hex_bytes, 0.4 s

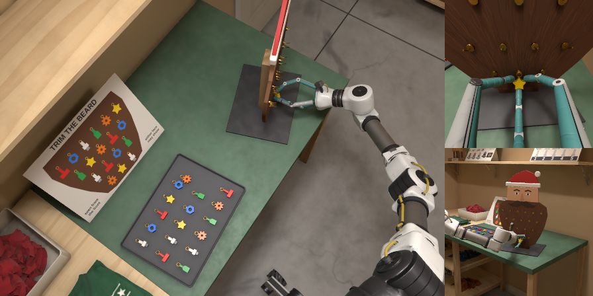R 155 1341 748, -88 40 28, 45 46 77, 26, tips 0 -17 199, 16 10 199, -19 11 199. Base. Camera 1415, -3 93 38, 100 3 0

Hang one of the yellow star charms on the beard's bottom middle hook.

800800800800800800C9D8007AC8008408268027C0824802800800800
